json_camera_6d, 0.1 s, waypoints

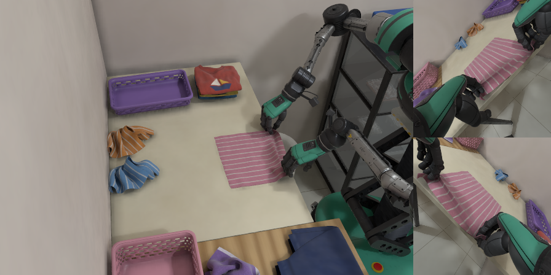R 243 -29 1463, 0 71 71, -92 28 -28, 0, tips 15 43 122, 22 55 126, 4 53 125, -13 49 122, -27 50 109. L 299 100 1307, 0 72 70, 100 3 -2, 41, tips 15 -21 124, 20 -79 124, 4 -76 125, -13 -73 122, -28 -75 109. Base. Camera 1772, 0 -72 -69
{"right": {"position": [0.243, -0.029, 1.463], "rotation": [0.394, 0.648, -0.652, -0.919, 0.279, -0.279], "gripper": 0.000, "thumb": [0.015, 0.043, 0.122], "index": [0.022, 0.055, 0.126], "middle": [0.004, 0.053, 0.125], "ring": [-0.013, 0.049, 0.122], "little": [-0.027, 0.050, 0.109]}, "left": {"position": [0.299, 0.100, 1.307], "rotation": [0.037, -0.696, 0.717, 0.999, 0.029, -0.023], "gripper": 0.041, "thumb": [0.015, -0.021, 0.124], "index": [0.020, -0.079, 0.124], "middle": [0.004, -0.076, 0.125], "ring": [-0.013, -0.073, 0.122], "little": [-0.028, -0.075, 0.109]}, "base": [0.000, 0.000, 0.000]}

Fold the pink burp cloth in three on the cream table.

{"right": {"position": [0.242, -0.029, 1.463], "rotation": [0.394, 0.646, -0.653, -0.919, 0.271, -0.286], "gripper": 0.000, "thumb": [0.018, 0.058, 0.115], "index": [0.020, 0.042, 0.120], "middle": [0.004, 0.048, 0.122], "ring": [-0.013, 0.048, 0.122], "little": [-0.027, 0.050, 0.109]}, "left": {"position": [0.300, 0.101, 1.307], "rotation": [0.036, -0.693, 0.720, 0.999, 0.035, -0.016], "gripper": 0.053, "thumb": [0.015, -0.017, 0.124], "index": [0.020, -0.085, 0.124], "middle": [0.004, -0.084, 0.124], "ring": [-0.013, -0.077, 0.122], "little": [-0.028, -0.079, 0.109]}, "base": [0.000, 0.000, 0.000]}
